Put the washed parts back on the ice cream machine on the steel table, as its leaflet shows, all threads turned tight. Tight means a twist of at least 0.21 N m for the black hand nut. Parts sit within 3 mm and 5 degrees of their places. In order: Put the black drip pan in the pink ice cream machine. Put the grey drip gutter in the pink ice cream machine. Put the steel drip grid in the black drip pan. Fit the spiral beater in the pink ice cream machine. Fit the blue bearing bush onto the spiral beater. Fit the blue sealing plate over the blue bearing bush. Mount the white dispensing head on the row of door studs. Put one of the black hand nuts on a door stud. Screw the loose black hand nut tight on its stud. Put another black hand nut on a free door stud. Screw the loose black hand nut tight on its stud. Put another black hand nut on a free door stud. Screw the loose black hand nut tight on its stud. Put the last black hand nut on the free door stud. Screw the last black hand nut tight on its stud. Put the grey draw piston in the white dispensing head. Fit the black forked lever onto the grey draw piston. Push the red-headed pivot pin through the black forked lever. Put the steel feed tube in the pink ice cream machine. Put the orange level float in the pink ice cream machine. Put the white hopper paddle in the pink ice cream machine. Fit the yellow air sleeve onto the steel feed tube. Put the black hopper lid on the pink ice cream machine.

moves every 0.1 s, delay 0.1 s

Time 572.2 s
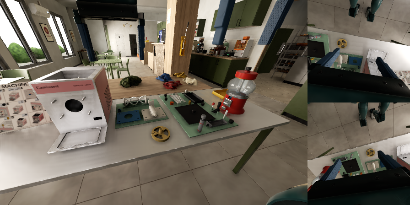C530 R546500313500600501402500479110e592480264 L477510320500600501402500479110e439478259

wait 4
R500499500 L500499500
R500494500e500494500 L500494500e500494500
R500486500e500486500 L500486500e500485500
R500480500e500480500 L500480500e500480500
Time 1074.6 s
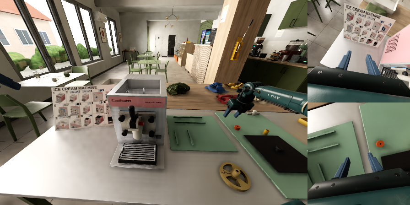C530 R620600378502596526600500494054e618539289 L381531327487576563598500520045e370521227

B491468501
B491468500
B491470500
B492474501
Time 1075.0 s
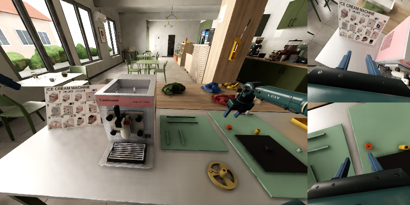C530 R620600378501596526600500494054e618539289 L381531327487576563598500520045e370521227

B494479501
B496486500
B498494500
hold
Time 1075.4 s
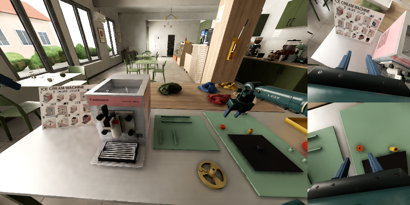C530 R620600378501596526600500494054e616539289 L381531327487576563598500521045e368521227

hold
hold
hold
L500500500
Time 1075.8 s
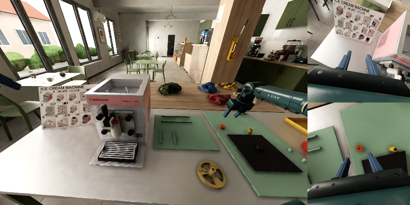C530 R620600378501596526600500494054e616539289 L381531327487576563598500520045e368521227

hold
hold
hold
R500513502
R501527504
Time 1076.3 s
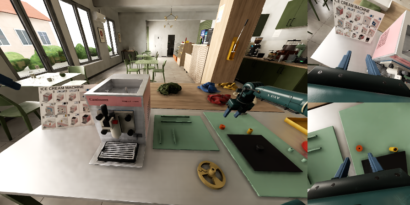C530 R620602379501596526600500494054e616540290 L381531327487576563598500520045e368521227

R501532505
R501529504
R500517502
R500505501
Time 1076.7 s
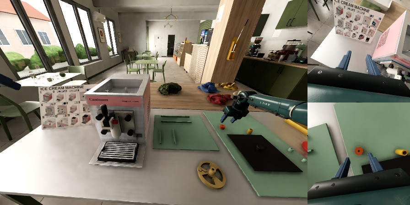C530 R620614380502596526600500494054e614544293 L381531327487576563598500520045e368521227

hold
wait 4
R500511502500501501500
R501521505
R501523506
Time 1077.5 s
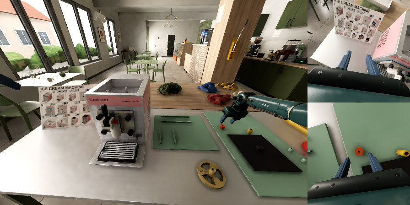C530 R620618381501596526600501493054e612546295 L381531327487576563598500520045e368521227

R501519505
R500515504
R500513503
R500512503
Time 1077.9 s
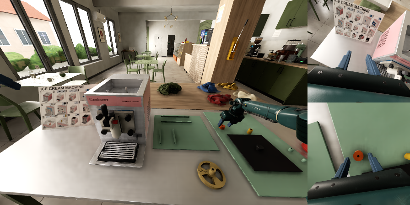C530 R621625383501596526600501493054e609550298 L381531327487576563598500520045e368521227

R500510503
R500506502
hold
hold
